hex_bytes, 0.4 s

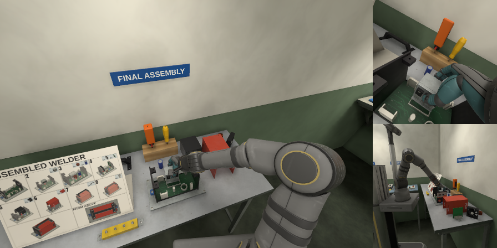R -67 611 399, -33 94 -11, -30 1 95, 38, tips 14 14 105, 17 64 105, 3 65 105. Base. Camera 713, 0 64 77, 100 0 0

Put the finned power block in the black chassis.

7F0803842800800800B6C800800800800800800800800800800800800
